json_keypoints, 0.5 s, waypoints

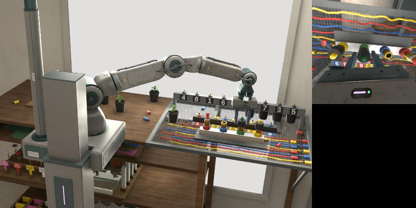R 392 -633 109, -1 0 -100, -18 98 0, 45. Base. Camera -1425 -669 962, 89 22 -40, 26 -97 3
{"arm": {"points": [393.1, -633.1, 228.9, 397.7, -665.3, 108.9, 385.9, -601.6, 108.9]}, "base": [0.0, 0.0, 0.000]}

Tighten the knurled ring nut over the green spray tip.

{"arm": {"points": [393.8, -635.0, 228.7, 422.5, -647.7, 108.4, 362.4, -623.5, 109.0]}}
